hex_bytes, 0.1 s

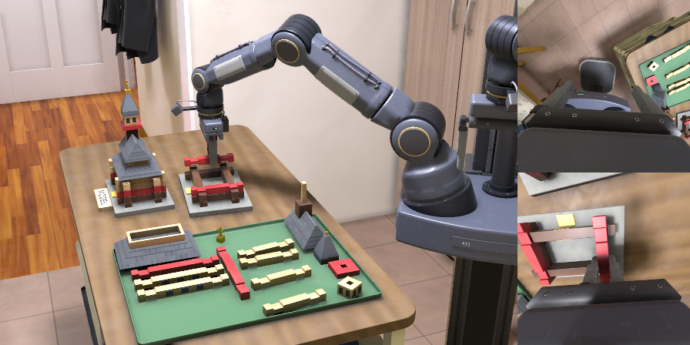R -135 764 1751, 0 100 0, -21 0 98, 18. L 409 519 1145, 0 100 0, -97 0 25, 110. Base. Camera 838, -1 42 91, 100 1 0

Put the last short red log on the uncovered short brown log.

8027FC844800800800ED6800800800800800800000800800800
